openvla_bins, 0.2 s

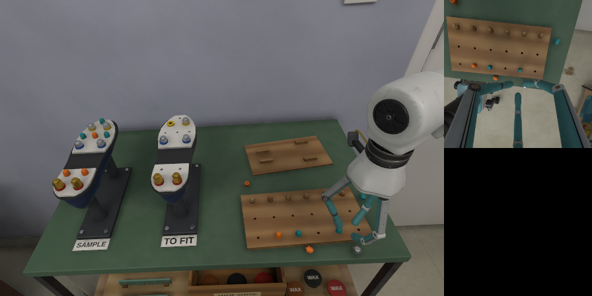R 262 161 555, 6 73 68, 93 21 -30, 24, tips 0 -19 199, 16 9 199, -16 9 199. Base. Camera 590, -6 -74 -67

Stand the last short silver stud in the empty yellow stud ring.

139 143 135 128 118 119 36 128 128 128 128 128 128 128 128 128 128 128 128
